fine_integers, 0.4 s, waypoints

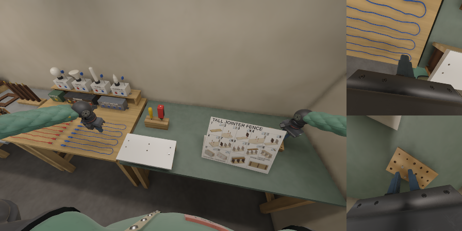R 691 -714 101, 1 0 -100, 92 40 1, 21. L 606 504 184, 9 -1 -100, -11 -99 0, 0. Base. Camera 140 4 866, 67 5 -74, 7 -100 0
69142,-71358,10127,17264,26219,95,2127,60615,50426,18429,31267,-1767,1379,0,0,0,0

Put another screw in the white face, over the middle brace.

68644,-71909,7419,17253,26203,64,2127,60673,50456,18383,31249,-1763,1390,0,-3,-2,-7
